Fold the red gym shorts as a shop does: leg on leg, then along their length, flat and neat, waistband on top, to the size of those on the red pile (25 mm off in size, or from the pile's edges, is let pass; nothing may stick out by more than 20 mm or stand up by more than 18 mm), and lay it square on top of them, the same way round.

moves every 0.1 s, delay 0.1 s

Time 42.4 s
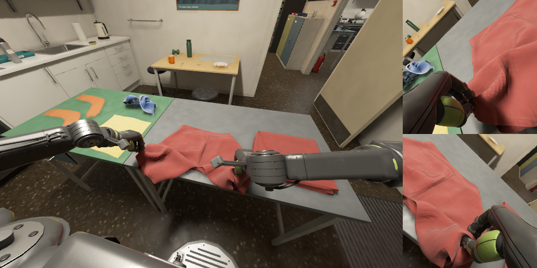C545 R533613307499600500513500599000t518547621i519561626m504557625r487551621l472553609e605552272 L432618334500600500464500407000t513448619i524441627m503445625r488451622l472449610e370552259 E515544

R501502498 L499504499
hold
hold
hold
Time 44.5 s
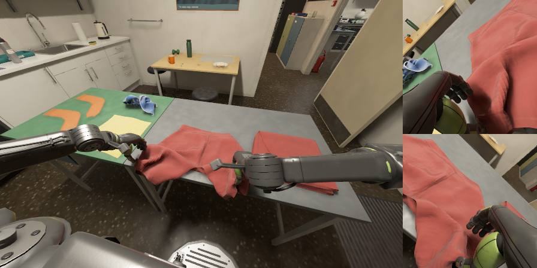C545 R533615307499600500513500599052t515513624i521580625m504579625r488580621l472581610e605553272 L430621335500600500465500406053t515487624i521420625m504420625r488421622l472419610e370552259 E515544

Li500501500
Lt500499500
hold
hold
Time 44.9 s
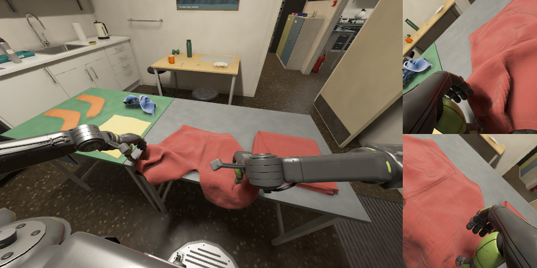C545 R533615307499600500513500599051t515514625i521580625m504580625r488580621l473582609e605553272 L430621335500600500465500406050t515486624i521421625m504421625r488420622l472418609e370552259 E515544

hold
R501491499 L501492499
R501482499 L501484500
R501472499 L501475500
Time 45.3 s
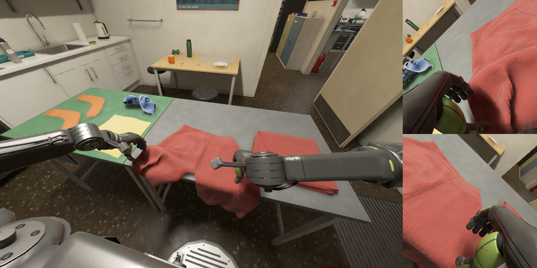C545 R533612307499600500513500599051t515514625i521580625m504580625r488580621l473582609e605553272 L430619335500600500465500406050t515486624i521421625m504421625r488420622l472418609e370552258 E515544

R501465499e500475497 L501469500
R502462500 L501464502
R503464502 L502463504
R505468507 L504464509
